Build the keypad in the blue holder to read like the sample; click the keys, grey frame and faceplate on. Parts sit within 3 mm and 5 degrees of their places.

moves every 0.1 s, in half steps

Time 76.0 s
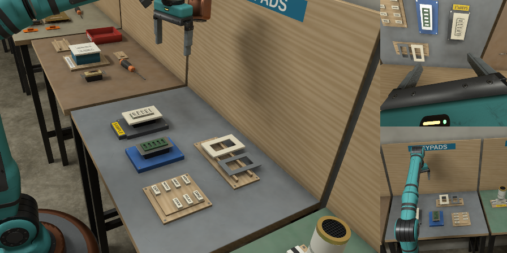C533 R488592493500600500429500570110

R498498499500500500460
R497502492500500500460
R496510480500500500460
R495522463500504500465
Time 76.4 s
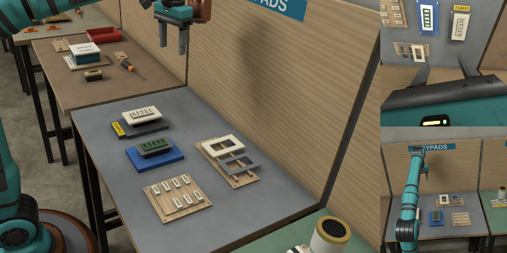C533 R488594491500600500429500571057

R494534442500506500500
R495550421500510500500
R495562401500512500500
R494572387500514500500
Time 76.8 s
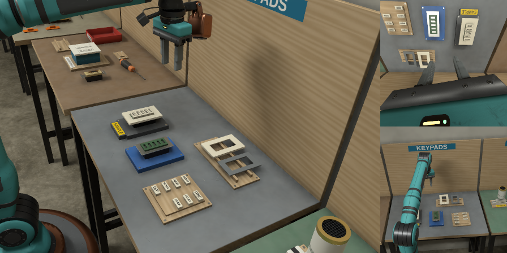C533 R487602478499600500433499574045

R492574382498516499500
R493576380498516499500
R493576380499516497500
R493576380499516497500
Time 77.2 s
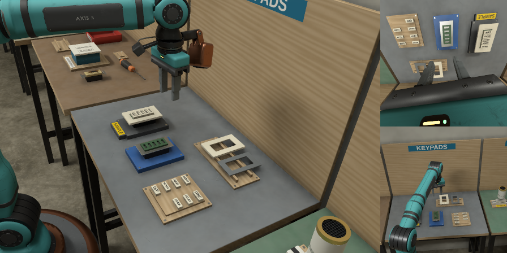C533 R487614461499600500439499580045

R493576380498516499500
R494578383498516499500
R495582386498514499500
R494588389498514499500
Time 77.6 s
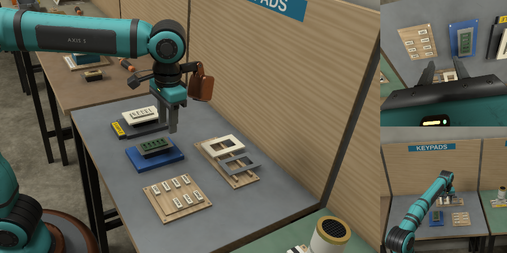C533 R487629439500600500448500585045

R494594394498512499500
R494598407500510500500
R496598423
R496590446
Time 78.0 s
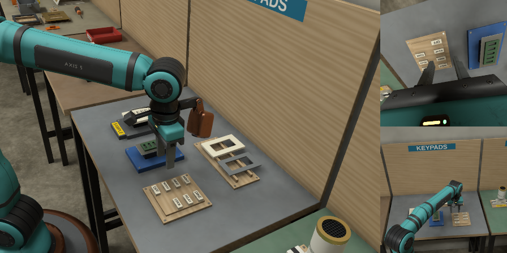C533 R486645424500600501452499588045

R496578465
R498560481
R497544492498500499500
R497528497
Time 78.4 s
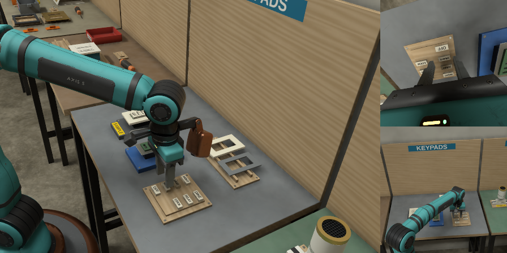C533 R486656421500600500452499588045

R498516499
hold
R497502501
hold
hold
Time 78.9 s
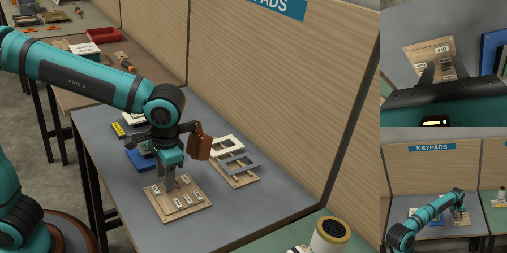C533 R486658421500600500452500588045

hold
hold
hold
R496496500
R496494500
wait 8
R497510501
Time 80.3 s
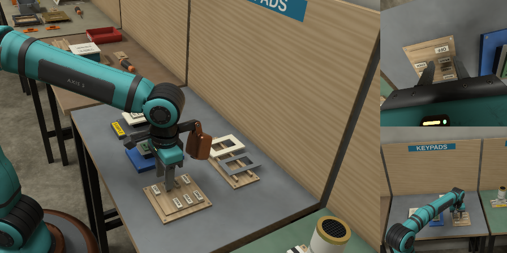C533 R486657421500600500452500588045

R497520501
R499526502
R499522502
R497516501
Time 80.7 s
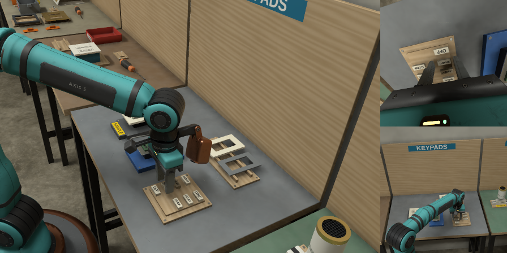C533 R486661421500600500452500588045

R497510501
R497506501
R498502499
hold
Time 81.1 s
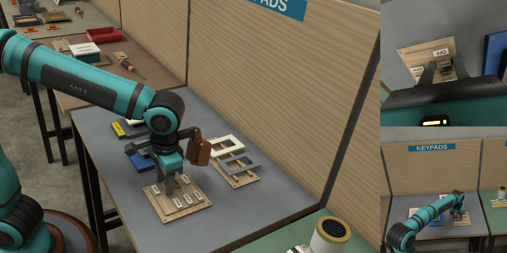C533 R486663421500600500452500588045

R498498499500500500478
hold
hold
hold
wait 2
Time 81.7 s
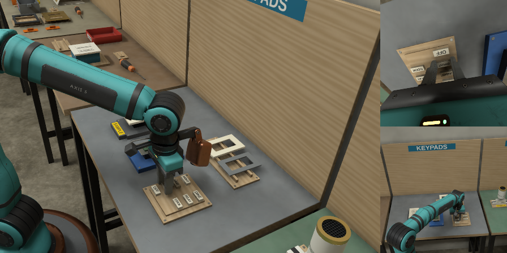C533 R486663421500600500452500588033

R497484501
R497470501
R496446505
R495430511
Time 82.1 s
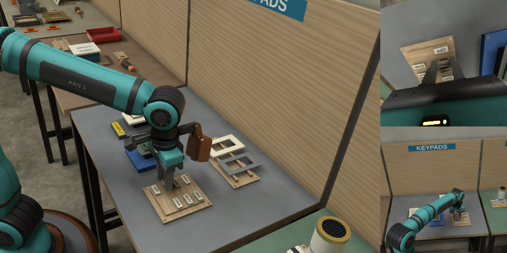C533 R486658422500600500452500588033

R493424539
R491430568
R489452596
R486472612
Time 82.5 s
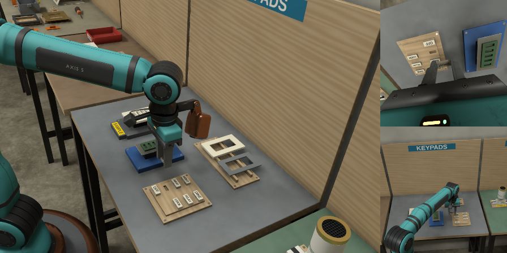C533 R485647433500600499452500588033

R485488619
R486496621
R487500615
R487502604
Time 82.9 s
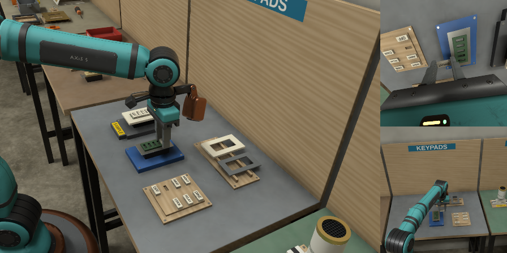C533 R483647452500600499452500588033

R489506585
R492510567
R494514541
R495516520
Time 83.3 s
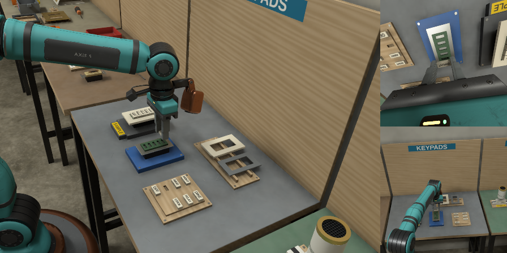C533 R482648462500600500452500588033

R496514505
R497510501
hold
hold
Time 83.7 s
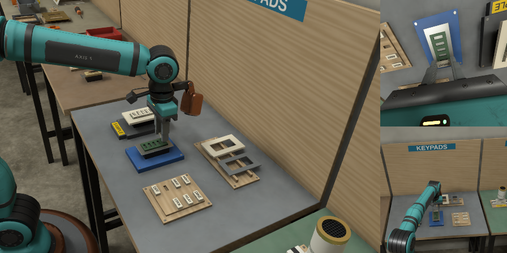C533 R482651463500600500452500588033

hold
R498504499
R498508499
R498512499
R498512499
